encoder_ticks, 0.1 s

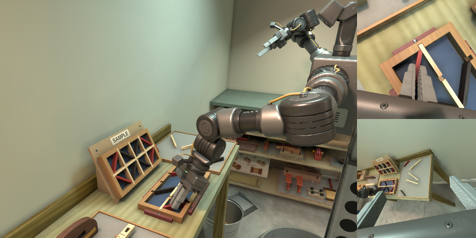R joints 127 43 -59 143 -74 11 14, 390 -110 452, 56 60 -58, 42 -80 -42, 110. L joints 107 94 -124 106 -60 -33 -28, 377 693 27, 29 42 -86, 82 -58 -1, 6. Torso joints 726. Camera 33 1214 509, 52 -79 -32, -83 -55 2
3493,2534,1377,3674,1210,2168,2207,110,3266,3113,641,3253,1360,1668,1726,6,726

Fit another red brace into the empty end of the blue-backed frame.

3494,2535,1377,3672,1210,2169,2206,110,3267,3111,646,3249,1351,1679,1728,22,726
